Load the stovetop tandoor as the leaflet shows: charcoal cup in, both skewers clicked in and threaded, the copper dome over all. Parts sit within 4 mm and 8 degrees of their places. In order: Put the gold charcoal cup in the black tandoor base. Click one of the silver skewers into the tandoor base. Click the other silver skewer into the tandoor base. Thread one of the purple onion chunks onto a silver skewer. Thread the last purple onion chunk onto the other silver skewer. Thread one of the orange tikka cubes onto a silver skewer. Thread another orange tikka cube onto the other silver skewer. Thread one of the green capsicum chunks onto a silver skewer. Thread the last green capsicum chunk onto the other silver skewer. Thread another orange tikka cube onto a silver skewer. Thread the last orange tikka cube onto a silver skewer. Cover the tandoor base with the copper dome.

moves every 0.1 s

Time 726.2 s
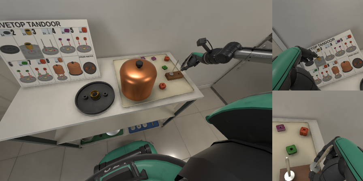C555 R580587362466593510528500596013t515524624i516560625m507544570r490540562l479539556e624514261 L410519282512591540532535412096t515512623i521394624m504394625r487393622l472396602e387527171

R499445500m500500497l500500498
R497443499t501508499m500500497r500500497l500500498
R492444498
R480449497m500500497r500501497l500501498
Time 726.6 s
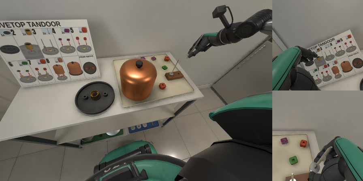C555 R577563362466593511528500596014t515523624i516559625m507544567r491540559l479539553e624511256 L410519282512591540532535412096t515512623i521394624m504394625r487393622l472396602e387527171

R468457496
R456470495m500500497l500501498
R449483495m500500497r499501499l500501499
R445494495500499499500
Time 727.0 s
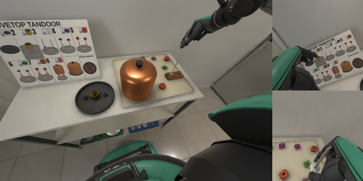C555 R558552359466593510528500596014t515523624i516559625m507544563r490541557l479541552e624515264 L410519282512591540532535412096t515512623i521394624m504394625r487393622l472396602e387527171

R444499494
R444501492m500501499r500501499l500501499
R445501490e472554553
R445501486
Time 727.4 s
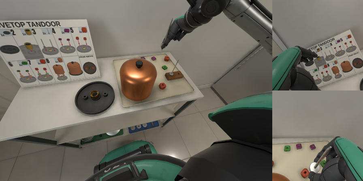C555 R534553355466593510528500596014t515523624i516559625m507545562r490542556l478542551e616536285 L410519282512591540532535412096t515512623i521394624m504394625r487393622l472396602e387527171

R445500483500500500500
R446501479
R448501477
R450502474e456510530
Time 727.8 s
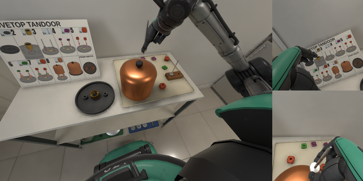C555 R511553346466593510528500596014t515523624i516559625m507545562r490542556l478542551e597548303 L410519282512591540532535412096t515512623i521394624m504394625r487393622l472396602e387527171

R451501471e460497527
R453501467e463485524
R455502465e463479522
R456506465e463477519
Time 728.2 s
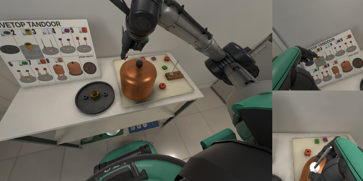C555 R491554332466594510528500596014t515523624i516559625m507545562r490542556l478542551e580543313 L410519282512591540532535412096t515512623i521394624m504394625r487393622l472396602e387527171

R458513466e462477515
R461522469e465479511
R466532472e468482507
R474542479e476488504
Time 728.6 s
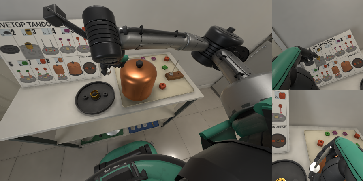C555 R474566319466594510528500596014t515523624i516559625m507545562r490542556l478542551e564535319 L410520282512591540532535412096t515512623i521394624m504394625r487393622l472396602e387527171

R482548485e483502502
R491549491e490515500
R496545496e496519499
R499533500500500501500
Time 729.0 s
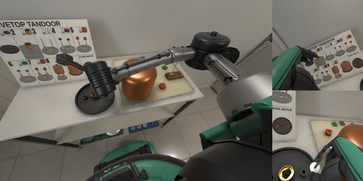C555 R471586315466594510527500596014t515523624i516559625m507545562r490542556l478542551e559538319 L410519282512591540532535412096t515512623i521394624m504394625r487393622l472396602e387527171

R500520500
R501509499
hold
R500499500
hold
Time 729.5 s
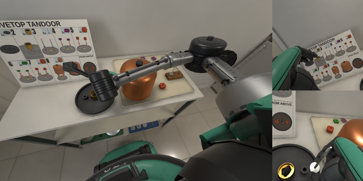C555 R471589316465593510527500596014t515523624i516559625m507545562r490542556l478542551e559541318 L410519282512591540532535412096t515512623i521394624m504394625r487393622l472396602e387527171

hold
hold
R496503503498500500500
R492507505495500500500
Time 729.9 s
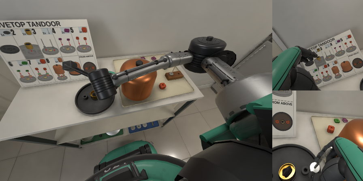C555 R469590316466594508527502596014t515523624i516559625m507545562r490542556l478542551e559541318 L410519282512591540532535412096t515512623i521394624m504394625r487393622l472396602e387527171

R489511507494500500500
R489513507494500501500
R493514504496500501500
R498513501
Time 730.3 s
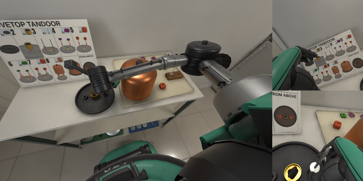C555 R466596318465594501528509596014t515523624i516559625m507545562r490542556l478542551e557544318 L410519282512591540532535412096t515512623i521394624m504394625r487393622l472396602e387527171

R500512500e499502499
R500511500
R500510500
R501509500
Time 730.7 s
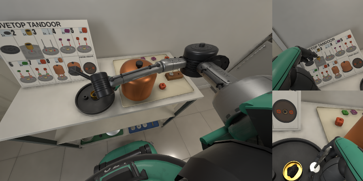C555 R466601318465594501527509596014t515523624i516559625m507545562r490542556l478542551e557546318 L410520283512591540532535412096t515512623i521394624m504394625r487393622l472396602e387527171

R500504500
hold
hold
Rt501513497i502490497m500500501r500501500l500500501
Rt502524493i504480492m500499502r500500501
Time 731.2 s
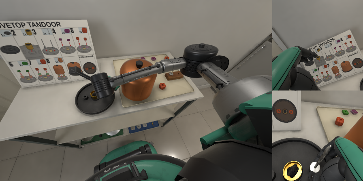C555 R466601319465594502527509596014t515524624i516559625m507545563r490542556l478542551e557546318 L410520283512591540532535412096t515512623i521394624m504394625r487393622l472396602e387527171

R501504500t503535486i506469484
R501506500t503536486i505468483
R501508500t504536486i504467483m500501499r500501499
R502510500
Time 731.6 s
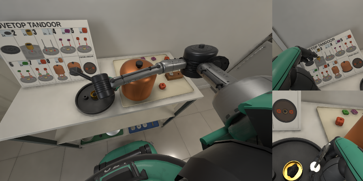C555 R466602319464593502527508596012t515525624i517559625m507545563r490543557l478542552e557547318 L410520283512591541532535412096t515512623i521394624m504394625r487393622l472396602e387527172

R502512499l501500499
R502513499
hold
hold
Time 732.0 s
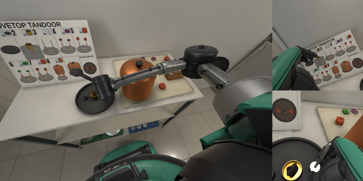C555 R466603319464593502527508596012t515525624i517558625m507545563r490543556l479542551e558547318 L410520283512591540532535412096t515512623i521394624m504394625r487393622l472396602e387527172

hold
R501509499
R501506499
R501502500
R500499500
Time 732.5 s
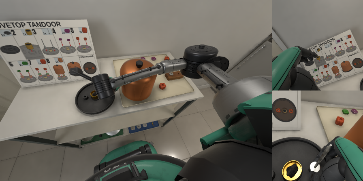C555 R466602319464593502527509596012t515524624i517558625m507545563r490543556l479542551e558547317 L410520282512591540532535412096t515512623i521394624m504394625r487393622l472396602e387527171

R500496500
R500495500
hold
hold
Rt503520495i503482493
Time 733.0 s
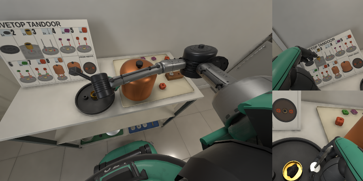C555 R466602318465594502528509596012t514524624i516558625m507545563r490543556l479542551e557547317 L410519282512591540532535412096t515512623i521394624m504394625r487393622l472396602e387527171

R500495499t501500500i501500500
Rt500499500i500501500
R500495500t500499500i499501500
R501495499t500498500i499501500
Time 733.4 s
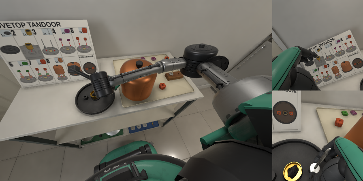C555 R466600319465594502528509596015t514523624i516560626m507545563r490543556l479542551e557547318 L410520282512591540532535412096t515512623i521394624m504394625r487393622l472396602e387527171

R501489499t500497500i499502500e500492502
R501477500t501493500i500511500m500498503r500499504l500499503e500487503
R500465500t501495500i499512500m500499503e499484503
R500454499t501498500m499499507r500498507l501498506e499480503
